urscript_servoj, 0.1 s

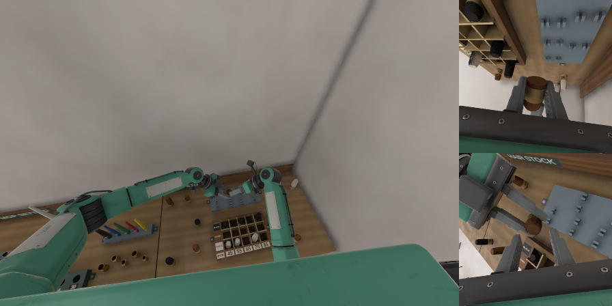R joints 4 -6 2 102 38 -96 -28, 512 -78 189, 13 70 -71, 60 -62 -50, 42. L joints 51 25 -85 82 97 -45 116, 524 -39 155, -13 -70 -71, 98 -19 1, 26. Torso joints 891. Base. Head -6 47. Camera 135 -9 881, 68 -8 -73, -11 -99 0
servoj([0.0764, -0.1116, 0.0282, 1.7750, 0.6646, -1.6709, -0.4970]) # right
rq_move(158) # right
servoj([0.8816, 0.4415, -1.4765, 1.4303, 1.6880, -0.7774, 2.0325]) # left
rq_move(194) # left
set_torso([0.891])
set_base([0.000, 0.000, 0.0000])
set_head([-0.1108, 0.8199])

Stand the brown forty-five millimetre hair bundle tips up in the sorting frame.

servoj([0.0813, -0.1185, 0.0106, 1.7608, 0.6450, -1.6495, -0.4967]) # right
rq_move(254) # left
set_base([0.000, 0.000, -0.0004])
